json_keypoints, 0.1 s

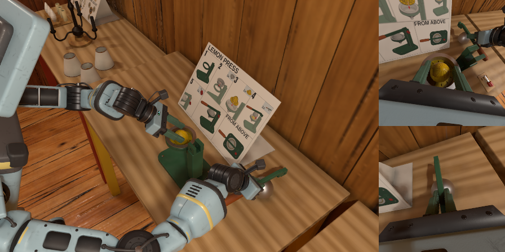R 771 -341 65, 72 3 -70, 3 -100 0, 14. L 618 -94 160, 66 -38 -65, -49 -87 1, 54. Base. Camera 301 -733 927, 33 61 -72, 87 -49 0
{"right": {"points": [685.3, -343.5, 148.6, 770.6, -323.6, 64.9, 771.7, -357.4, 64.7]}, "left": {"points": [538.3, -48.8, 237.6, 599.8, -126.2, 160.2, 635.8, -61.5, 159.5]}, "base": [0.0, 0.0, 0.000]}

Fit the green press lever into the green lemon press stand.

{"right": {"points": [655.5, -340.7, 195.1, 742.0, -326.3, 112.5, 742.8, -346.2, 112.4]}, "left": {"points": [532.4, -46.6, 276.3, 593.9, -124.2, 199.1, 630.0, -59.5, 198.4]}, "base": [0.0, -0.3, 0.000]}
